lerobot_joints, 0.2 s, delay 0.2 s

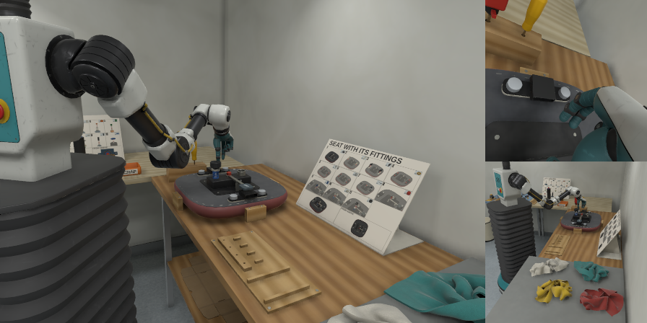R joints 42 4 71 9 -76 -9, 650 -249 148, 0 0 -100, 99 13 0, 47, tips 18 20 124, 24 81 125, 6 81 125, -10 41 66, -21 39 60. Torso joints 399. Base. Camera -567 -588 473, 95 19 -26, 20 -98 2
{"j1.pos": 42.0, "j2.pos": 4.3, "j3.pos": 71.0, "j4.pos": 9.1, "j5.pos": -75.6, "j6.pos": -8.5, "grip.pos": 49, "thumb_x.pos": 17.7, "thumb_y.pos": 19.7, "thumb_z.pos": 124.0, "index_x.pos": 24.0, "index_y.pos": 81.5, "index_z.pos": 125.4, "middle_x.pos": 5.9, "middle_y.pos": 81.5, "middle_z.pos": 125.4, "ring_x.pos": -9.8, "ring_y.pos": 40.6, "ring_z.pos": 65.7, "little_x.pos": -21.3, "little_y.pos": 39.3, "little_z.pos": 59.6, "t1.pos": 398.7, "forward.pos": 0.0, "left.pos": 0.0, "turn_left.pos": 0.0}

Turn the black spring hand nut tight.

{"j1.pos": 37.2, "j2.pos": 6.3, "j3.pos": 78.9, "j4.pos": 11.0, "j5.pos": -78.9, "j6.pos": -8.3, "grip.pos": 62, "thumb_x.pos": 12.7, "thumb_y.pos": 6.6, "thumb_z.pos": 124.1, "index_x.pos": 24.0, "index_y.pos": 82.2, "index_z.pos": 125.4, "middle_x.pos": 5.8, "middle_y.pos": 82.2, "middle_z.pos": 125.4, "ring_x.pos": -9.8, "ring_y.pos": 40.6, "ring_z.pos": 65.2, "little_x.pos": -21.1, "little_y.pos": 39.3, "little_z.pos": 59.6, "t1.pos": 398.7, "forward.pos": -0.1, "left.pos": -0.1, "turn_left.pos": 0.0}
